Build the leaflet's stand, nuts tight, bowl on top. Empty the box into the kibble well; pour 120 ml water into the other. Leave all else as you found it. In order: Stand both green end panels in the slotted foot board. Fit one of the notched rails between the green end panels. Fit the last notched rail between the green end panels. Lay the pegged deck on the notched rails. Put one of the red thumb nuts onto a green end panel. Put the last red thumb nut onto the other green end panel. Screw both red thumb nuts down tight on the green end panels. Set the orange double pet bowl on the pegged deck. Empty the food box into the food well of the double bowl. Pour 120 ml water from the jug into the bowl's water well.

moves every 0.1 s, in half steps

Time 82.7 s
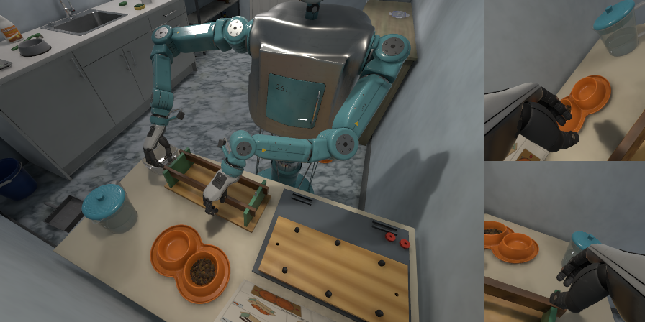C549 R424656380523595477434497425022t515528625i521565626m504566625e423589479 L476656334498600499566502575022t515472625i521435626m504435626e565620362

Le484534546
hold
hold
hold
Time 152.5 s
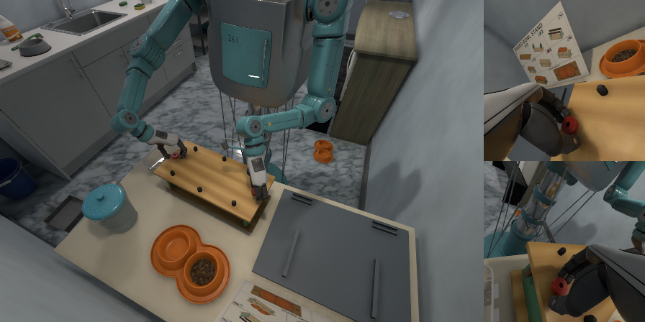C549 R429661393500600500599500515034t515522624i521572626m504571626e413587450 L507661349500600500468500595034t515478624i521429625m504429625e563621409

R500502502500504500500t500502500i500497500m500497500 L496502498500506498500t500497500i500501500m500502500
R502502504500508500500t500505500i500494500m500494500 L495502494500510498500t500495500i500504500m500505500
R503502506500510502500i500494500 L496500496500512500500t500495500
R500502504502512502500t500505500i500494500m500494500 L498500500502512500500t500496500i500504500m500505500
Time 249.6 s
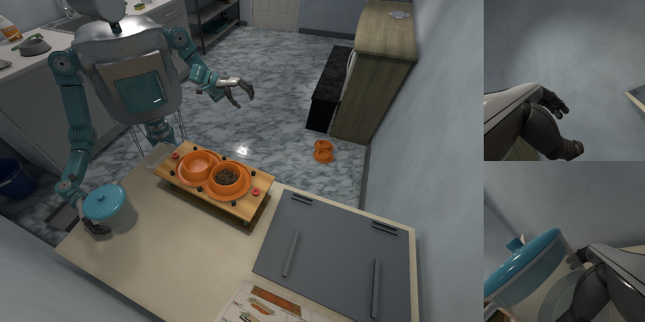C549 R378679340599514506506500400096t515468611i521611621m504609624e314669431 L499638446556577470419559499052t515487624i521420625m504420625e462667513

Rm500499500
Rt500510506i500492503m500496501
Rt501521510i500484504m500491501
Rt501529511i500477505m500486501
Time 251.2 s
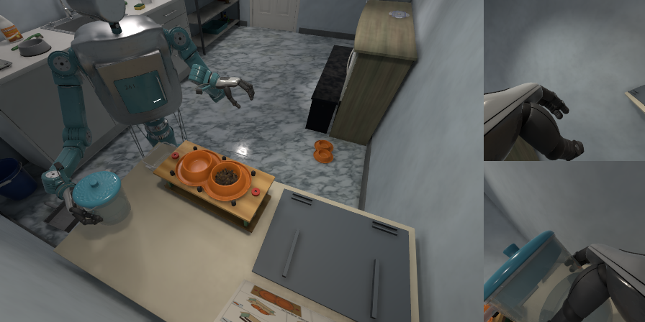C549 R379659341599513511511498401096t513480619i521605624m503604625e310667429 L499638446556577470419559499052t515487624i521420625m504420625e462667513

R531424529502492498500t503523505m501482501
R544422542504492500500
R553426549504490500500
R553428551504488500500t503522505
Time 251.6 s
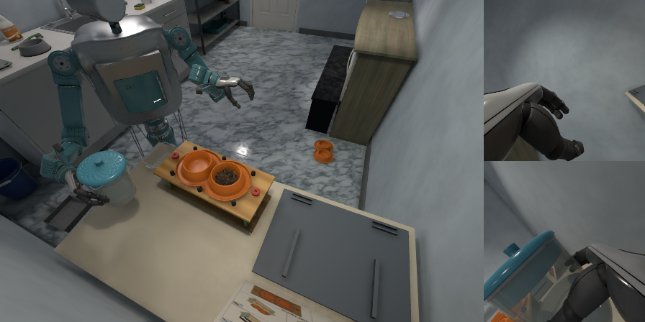C549 R388644350598513517518501402096t513480619i521605624m503603626e310666428 L499638446556577470419559499052t515487624i521420625m504420625e462667513

R557434555506486499500
R560438557506486501500
R564446560506486501500t502521505i499473505m502481501
R566454560508484501500
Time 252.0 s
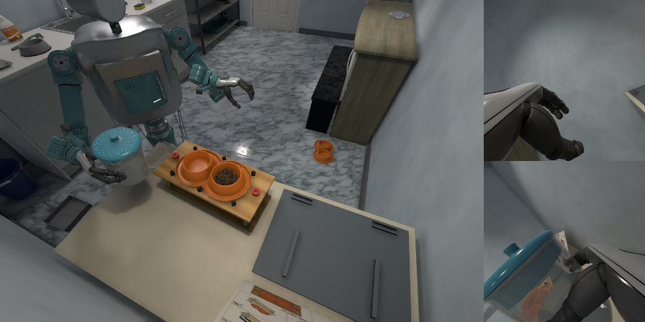C549 R402632363595513528528505404096t514480619i520606624m503603626e315664425 L499638446556577470419559499052t515487624i521420625m504420625e462667513

R568468562508482501500
R570476562508482501500t502520505
R572484564508480501500e531490491
R572490564508480503500e523486486
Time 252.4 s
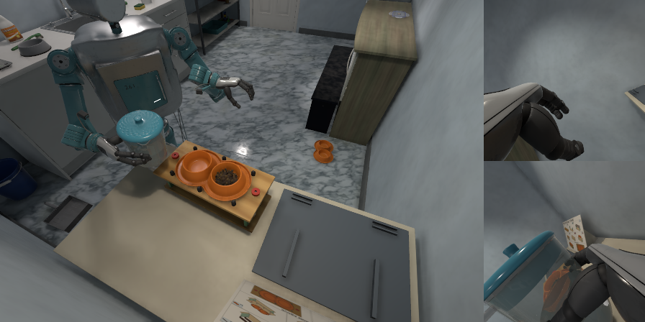C549 R417628377590513542541512409096t513480619i520606624m503603626e322662423 L499638446556577470419559499052t515487624i521420625m504420625e462667513

R570496564510480503500t503519505e518482482
R570500564510478503500e518480482
R570502564510478503500e518476478
R568504562513480505500e520474478
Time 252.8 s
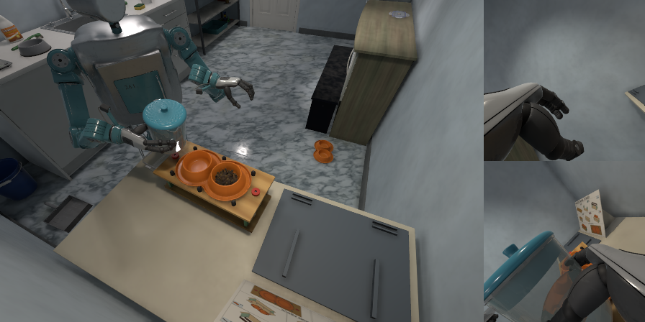C549 R432628392582512557554520418096t514479619i520605624m503603626e327658419 L499638446556577470419559499052t515487624i521420625m504420625e462666513

R551512549517486508500e514478481
R531520535521490510500e511488491
R512526521521496512500
R501526512521498514500
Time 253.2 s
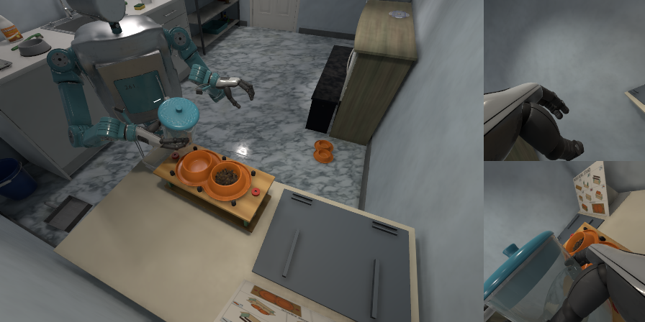C549 R438633399577509563556536426096t514479619i520605624m503603626e329655417 L499638446556577470419559499052t515487624i521420625m504420625e462667513

R497524508521500514500
R494522505521500514500
R496520504519500512500
R496514502517500510500i499472505
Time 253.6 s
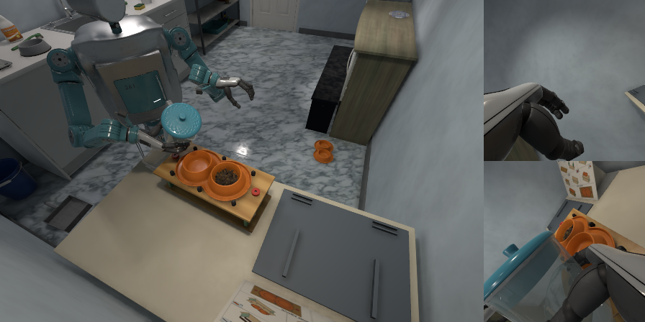C549 R437638400576507564552551432096t514479619i520605624m503603626e329655417 L499638446556577470419559499052t515487624i521420625m504420625e462667513

R498510502515500511500
R498508502515500511500
R498508504517500510500
R498508502517500510500e497488488
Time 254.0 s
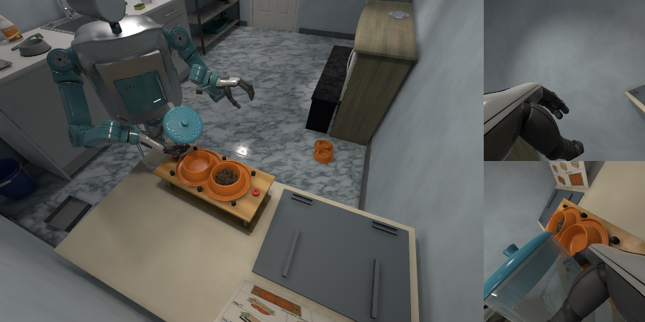C549 R437641401576506565548563439096t514479619i520606624m503603626e330655417 L499638446556577470419559499052t515487624i521420625m504420625e462667513

R498506502515500511500e492484483
R498506500511500509500
Rt502534506i500472505m501482499e495492492
Rt502536506
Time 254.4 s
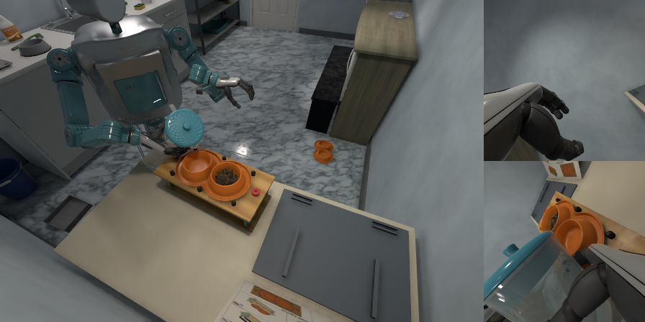C549 R437642401575506565545569443096t514480619i521606624m503603626e329652414 L499638446556577470419559499052t515487624i521420625m504420625e462667513

R498496500502500500500
hold
R500498500
hold
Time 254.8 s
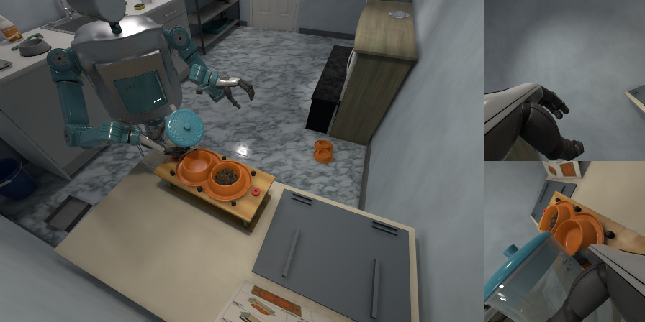C549 R436642401575505566545569443096t513482620i521607624m503605625e329652414 L499638446556577470419559499052t515487624i521420625m504420625e462667513

Rt503534504i499470505
hold
hold
Rt502533504i499468506
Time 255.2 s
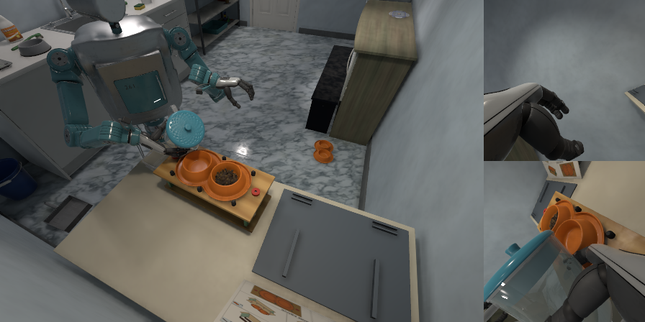C549 R436642401575505566545569443096t513485621i521610622m503608624e329652414 L499638446556577470419559499052t515487624i521420625m504420625e462667513

hold
hold
hold
hold
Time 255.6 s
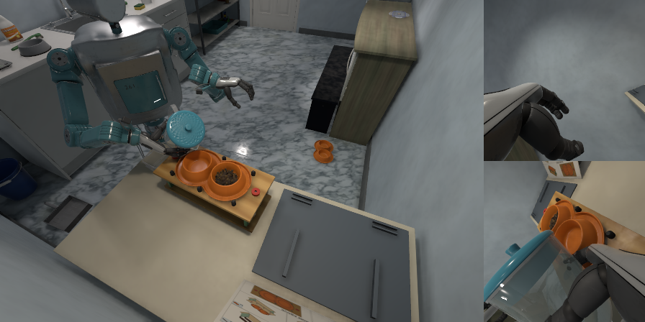C549 R436642401575505566545569443096t513483621i522611622m503609624e329652414 L499638446556577470419559499052t515487624i521420625m504420625e462667513

hold
hold
hold
hold
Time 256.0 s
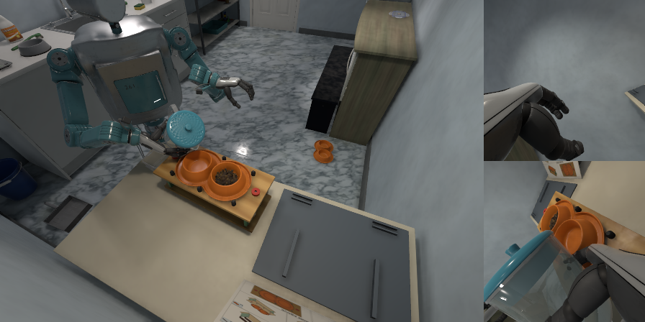C549 R436642401575505566545569443096t513483621i522611622m503609624e329652414 L499638446556577470419559499052t515487624i521420625m504420625e462667513

hold
hold
hold
hold
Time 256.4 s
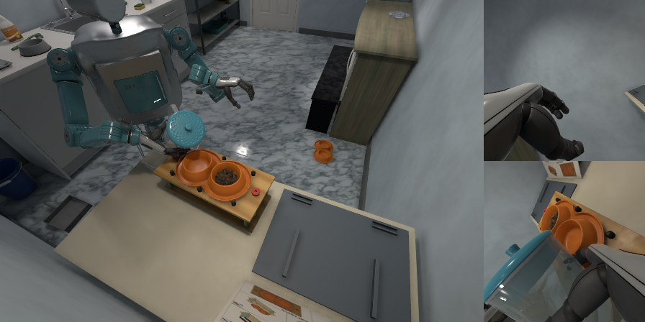C549 R436642401575505566545569443096t513483621i522611622m503609624e329652414 L499638446556577470419559499052t515487624i521420625m504420625e462667513

hold
R498498500502502500500
R496498500504502502500
R496496500506502501500
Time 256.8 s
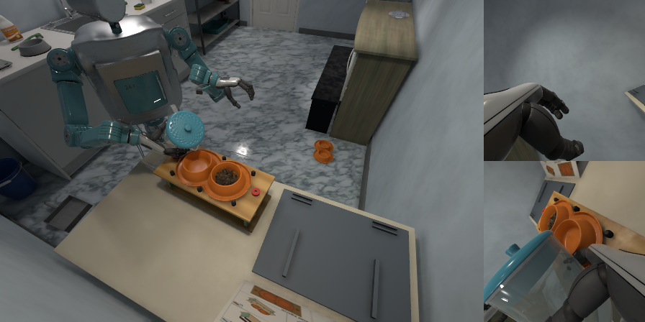C549 R436642400576505565543571444096t513483621i522611622m503609624e329652414 L499638446556577470419559499052t515487624i521420625m504420625e462667513

R498494500506502501500
R498496500506502501500
R496496500506502501500
R496498500506502501500
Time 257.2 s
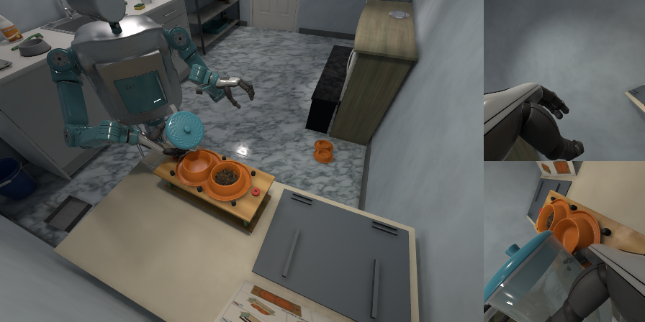C549 R436642400577503564542574447096t513483621i522611622m503609624e328652414 L499638446556577470419559499052t515487624i521420625m504420625e462667513

R496498500508502501500
R498496500508502501500
R498496500506502501500
R496496500506504501500
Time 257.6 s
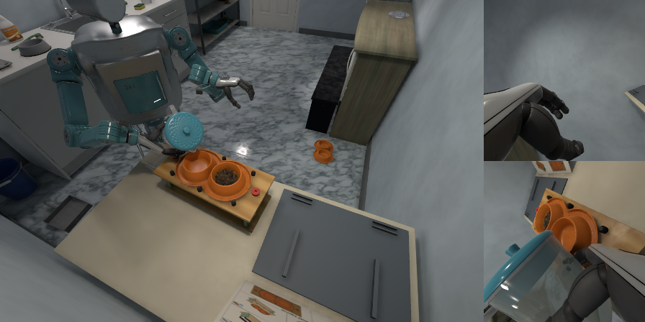C549 R435642400578500563540577450096t513483621i522611622m503609624e328652414 L499638446556577470419559499052t515487624i521420625m504420625e462667513

hold
R496496500506502501500
R498496500506502501500
R500498498506502503500
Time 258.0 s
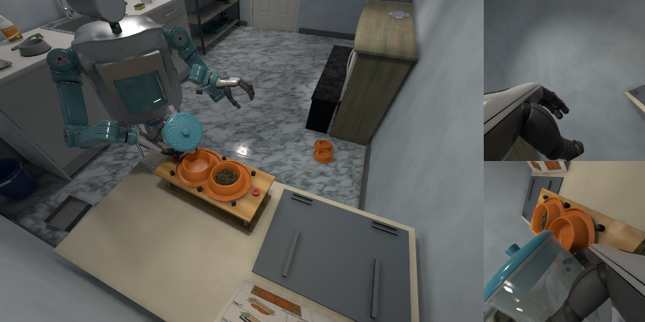C549 R434641400579499561538579452096t513483621i522611622m503609624e327653414 L499638446556577470419559499052t515487624i521420625m504420625e462667513

R500498500508500503500
R500496500508500503500
R500496500506500503500
R500496500504500504500
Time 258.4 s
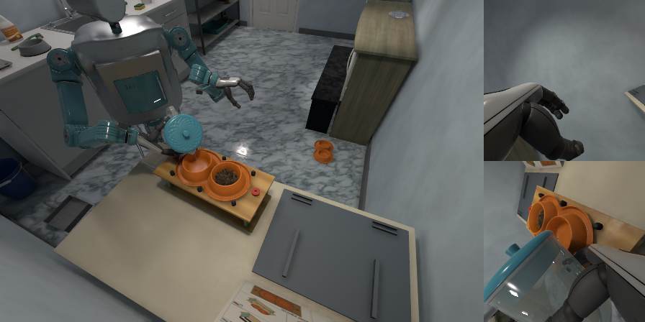C549 R435641400579498561535582456096t513483621i522611622m503609624e328652414 L499638446556577470419559499052t515487624i521420625m504420625e462667513

hold
R500498500502500502500
hold
hold
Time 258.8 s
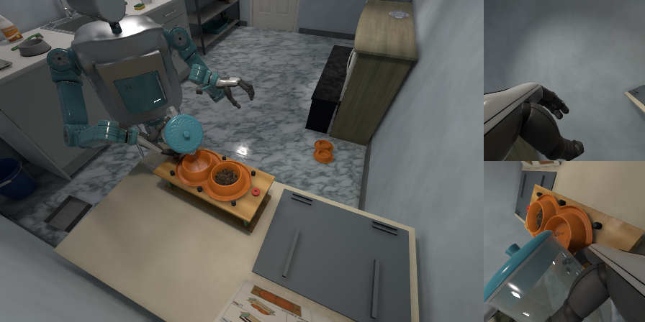C549 R435641400579499561534583457096t513483621i522611622m503609624e329651413 L499638446556577470419559499052t515487624i521420625m504420625e462667513

hold
hold
hold
hold
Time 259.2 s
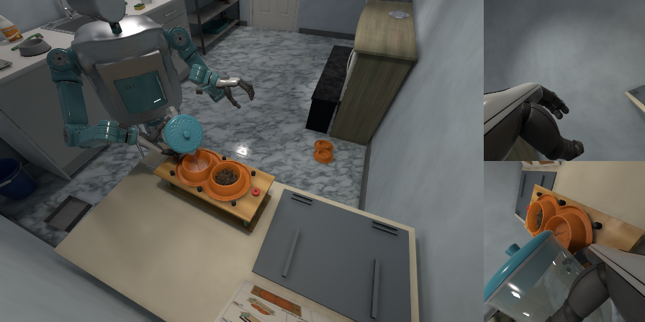C549 R435641400579499561534583457096t513483621i522611622m503609624e329651413 L499638446556577470419559499052t515487624i521420625m504420625e462667513

R500498502
hold
hold
hold
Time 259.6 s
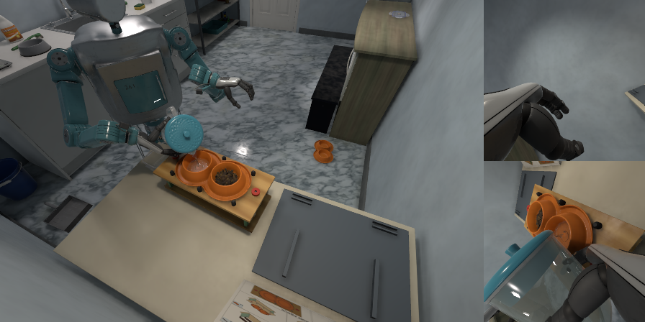C549 R435641400579499561534583457096t513483621i522611622m503609624e329651414 L499638446556577470419559499052t515487624i521420625m504420625e462667513

hold
R500496500502500500500
hold
R500496500502500500500
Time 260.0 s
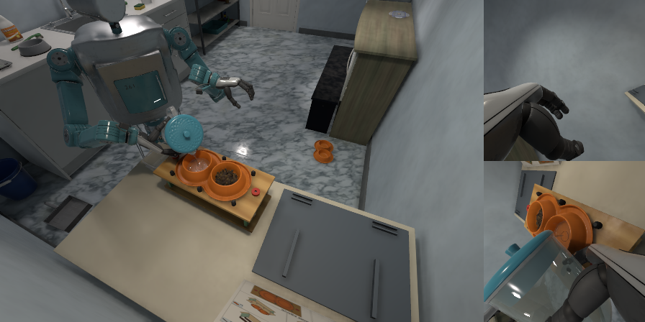C549 R435641400579498561534584457096t513483621i522611622m503609624e329651413 L499638446556577470419559499052t515487624i521420625m504420625e462667513

R500496500502500502500
hold
hold
hold
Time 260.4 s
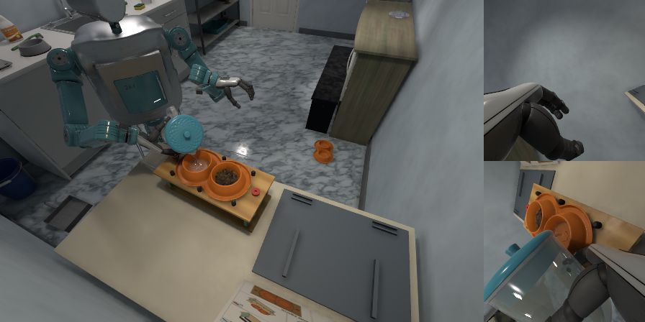C549 R435641400579499561534584458096t513483621i522611622m503609624e329651413 L499638446556577470419559499052t515487624i521420625m504420625e462667513

hold
R500498500
hold
R500498500502500500500
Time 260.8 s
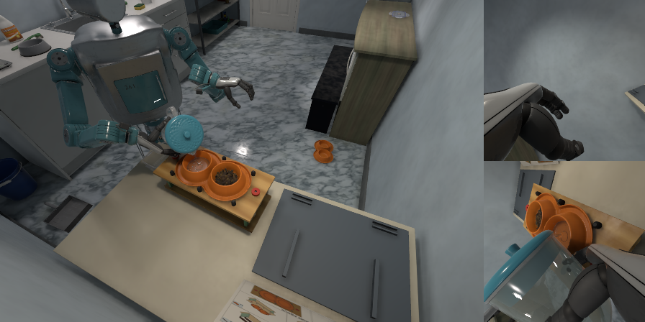C549 R435641400579499561534584458096t513483621i522611622m503609624e329651413 L499638446556577470419559499052t515487624i521420625m504420625e462667513

R500498500
hold
hold
hold
